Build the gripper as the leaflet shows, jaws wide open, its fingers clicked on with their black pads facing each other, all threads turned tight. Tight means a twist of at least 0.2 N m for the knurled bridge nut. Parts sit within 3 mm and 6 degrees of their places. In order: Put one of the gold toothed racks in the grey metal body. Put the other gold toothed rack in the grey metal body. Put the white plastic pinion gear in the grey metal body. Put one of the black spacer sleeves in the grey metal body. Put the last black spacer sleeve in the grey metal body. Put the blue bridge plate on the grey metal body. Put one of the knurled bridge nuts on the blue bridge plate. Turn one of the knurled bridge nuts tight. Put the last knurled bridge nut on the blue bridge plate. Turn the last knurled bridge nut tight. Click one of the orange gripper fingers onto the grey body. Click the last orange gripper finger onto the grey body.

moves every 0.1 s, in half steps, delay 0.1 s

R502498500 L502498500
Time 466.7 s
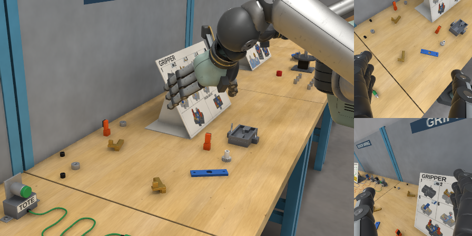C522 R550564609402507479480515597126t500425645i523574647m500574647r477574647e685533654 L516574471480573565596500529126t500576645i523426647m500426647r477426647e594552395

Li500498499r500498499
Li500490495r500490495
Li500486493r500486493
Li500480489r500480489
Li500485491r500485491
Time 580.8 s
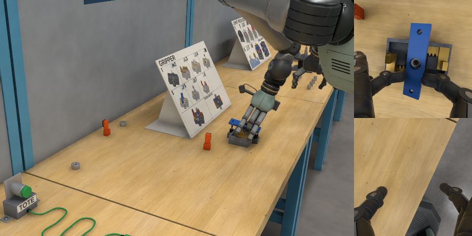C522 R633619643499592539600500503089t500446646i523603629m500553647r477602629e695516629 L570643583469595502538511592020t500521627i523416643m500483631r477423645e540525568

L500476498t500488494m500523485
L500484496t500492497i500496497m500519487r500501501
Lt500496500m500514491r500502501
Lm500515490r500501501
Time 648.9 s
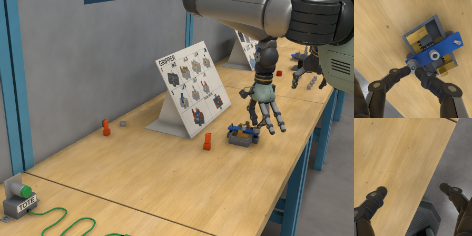C522 R633619643499592539600500503089t500446646i523603629m500553647r477602629e694516629 L575636581500600500441500581006t500512645i523399630m500489647r477397629e517532552

Re498504502 L500500498504386500500e502494502
L500498498504382500500
L502498500502384500500e498508500
L500500500502386500500e500500502
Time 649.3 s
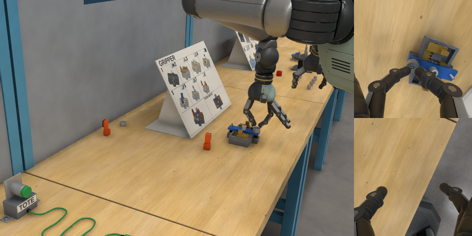C522 R633619643499592539600500503089t500446646i523603629m500553647r477602629e695516629 L575636581500600500400500497006t500512645i523399630m500489647r477397629e516534552

Re498500500 L498498500502384500500e502492502
L498498498502382500500
Re498500500 L500500498502382498500e498504498
Re498498500 L500500498504386498500e502490502
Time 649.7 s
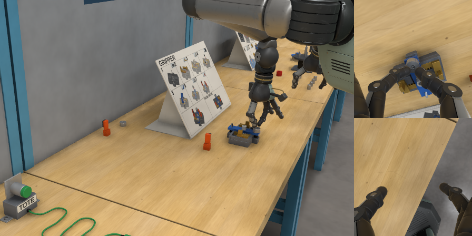C522 R633619643499592539600500503089t500446646i523603629m500553647r477602629e694516629 L575636582500600500437500422006t500512645i523399630m500489647r477397629e516534552

Re500506502 L498498498504384500500
L500498498502394500500
L500500498500434500500
L498500498500474500500
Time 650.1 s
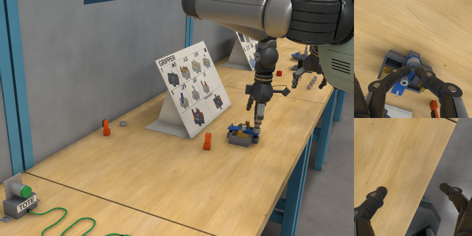C522 R633619643499592539600500503089t500446646i523603629m500553647r477602629e695516629 L575636582499600500504500400006t500512645i523399630m500489647r477397629e516535552

L500498498
hold
L500500498
L500510498
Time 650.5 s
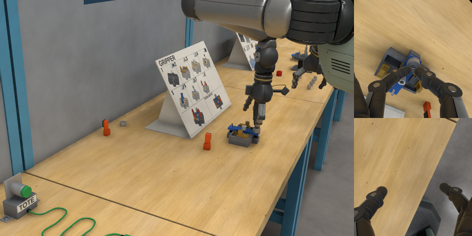C522 R633619643499592539600500503089t500446646i523603629m500553647r477602629e695516629 L575636582500600500506500400006t500512645i523399630m500489647r477397629e516535551

L498520498500508500500
L500516496500548500500
L500514494498592500500e505490508
L500514494496614502500t500498500e509484511
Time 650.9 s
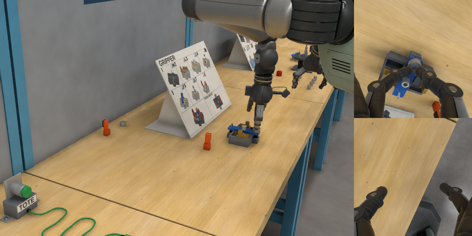C522 R633619642499592539600500503089t500446646i523603629m500553647r477602629e695516630 L575637582500600501482501402006t500514645i523399630m500490645r477397629e516535552

L498514494496618502500e511482511
L499514492496620502500m500499502
L497514492496618502500t500497500m500499503
L495514492496618502500
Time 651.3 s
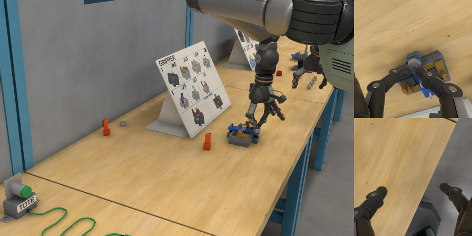C522 R633619643499592539600500503089t500446646i523603629m500553647r477602629e695516630 L576637582500600501408500461006t500513645i523399630m500490645r477397629e519529554

L495514492496618502500e511484509
L492514494496620502500t500497499m500499503e511478509
L492514494496618502500e511482509
L490514493498618502500m500499503e513484509
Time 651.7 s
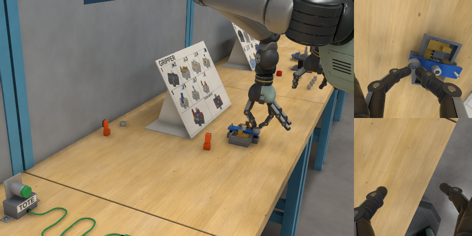C522 R633619643499592539600500503089t500446646i523603629m500553647r477602629e695516630 L576637582500600500411500546005t500512646i523399630m500489646r477397629e521523555

L490514493498620502500e519482511
L490514495498618504500e517486511
L490516495498618504500e502508504
L488516497498620502500t500498499
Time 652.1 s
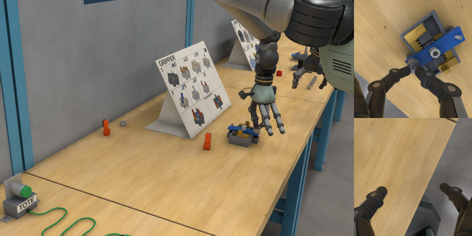C522 R634619642499592539600500503089t500446646i523603629m500553647r477602629e695517629 L576637581500600500479500598005t500512645i523399630m500489646r477397629e523519556

L488516497498618502500e498514502
L488516499500618502500t500498498e500512502
L490514499500618502500e506506504
L490514501500618502500m500499503e500512502
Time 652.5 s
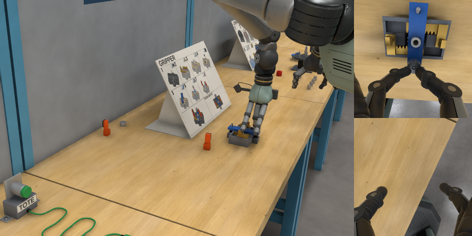C522 R633619642499592539600500503089t500446646i523603629m500553647r477602629e694516630 L576637581500600499553500585005t500513645i523399630m500490646r477397629e522519556

L492514501500610502500t500497499
L492514501502570500500
L494514502m500495504
L496514500500504500500
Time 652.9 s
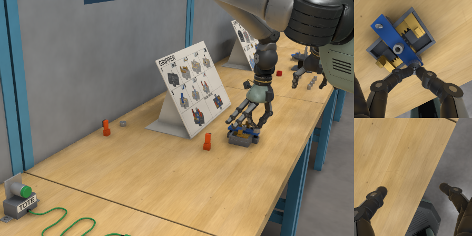C522 R633619642499592539600500503089t500446646i523603629m500553647r477602629e694516630 L575637581500600500593500537002t500514645i523399630m500493646r477397629e523519556

Lt500495498m500493504
Lm500492504
L496512500t500496499m500489505
L496504500t500500499m500484505
L496496500t500505499m500479504
L494484500t500510499m500473503
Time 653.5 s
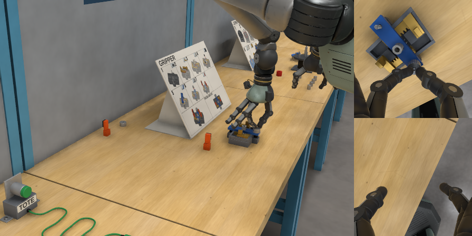C522 R633619643499592539600500503089t500446646i523603629m500553647r477602629e695516630 L575637581500600500593500537005t500513645i523399630m500491647r477397629e523518556

L490472493502496500500t500513500m500478500
L455462487504474502500m500496498
L411460478504452502500t500506501m500505498
L381470474506436500500e408506398
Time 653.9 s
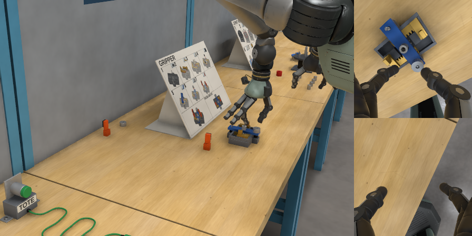C522 R633619643499592539600500503089t500446646i523603629m500553647r477602629e695516630 L568631580499600501588501548038t500525644i523399630m500469648r477397629e515513547

L370482472508430501500m500505499e411520388
L370490472508430501500e423532385
L369488474508428501500e435528382
L372490472508428501500
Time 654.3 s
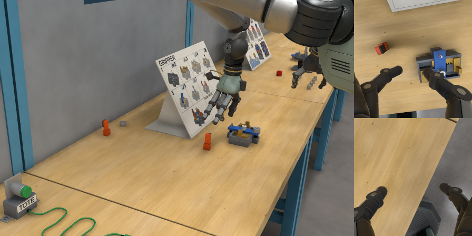C522 R633619642499592539600500503089t500446646i523603629m500553647r477602629e695516629 L544627576497600505558497581034t500526645i523399630m500475647r477397629e501517528

L371488474508428501500
L375490474508430499500
L375490476510430499500
L379492482512428499500
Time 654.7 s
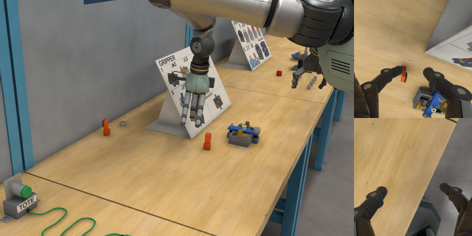C522 R633619642499592539600500503089t500446646i523603629m500553647r477602629e695516629 L515625571495599509507492599033t500526645i523399630m500475647r477397629e492521504

L382492489512424497500
L390496495512422495500
L400498504512424495500
L415500515512426495500
